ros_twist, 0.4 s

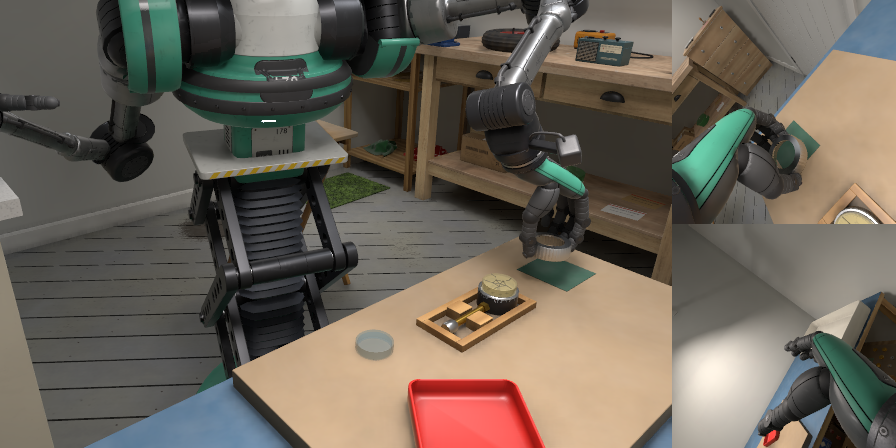R 318 -385 1099, 70 71 10, 71 -70 4, 96, tips 15 -12 123, 21 106 124, 4 106 125, -13 107 122, -28 104 102. L 492 257 900, -1 -1 -100, 0 -100 1, 51, tips 15 -14 124, 21 -80 125, 4 -80 125, -12 -74 122, -28 -76 109. Base. Camera 1026 -291 1248, -84 36 -41, 39 92 1

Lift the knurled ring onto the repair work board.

right_twist: {linear: {x: 0.000, y: 0.000, z: 0.000}, angular: {x: 0.00, y: 0.00, z: 0.00}}
right_gripper: {position: 0.096}
right_thumb: {thumb_x: 0.000, thumb_y: 0.000, thumb_z: 0.000}
right_index: {index_x: 0.000, index_y: 0.000, index_z: 0.000}
right_middle: {middle_x: 0.000, middle_y: 0.000, middle_z: 0.000}
right_ring: {ring_x: 0.000, ring_y: 0.000, ring_z: 0.000}
right_little: {little_x: 0.000, little_y: 0.000, little_z: 0.000}
left_twist: {linear: {x: -0.017, y: 0.065, z: -0.085}, angular: {x: -0.01, y: 0.00, z: -0.21}}
left_gripper: {position: 0.035}
left_thumb: {thumb_x: 0.000, thumb_y: 0.000, thumb_z: 0.000}
left_index: {index_x: 0.000, index_y: 0.000, index_z: 0.000}
left_middle: {middle_x: 0.000, middle_y: 0.000, middle_z: 0.000}
left_ring: {ring_x: 0.000, ring_y: 0.000, ring_z: 0.000}
left_little: {little_x: 0.000, little_y: 0.000, little_z: 0.000}
cmd_vel: {linear: {x: 0.000, y: 0.000}, angular: {z: 0.000}}
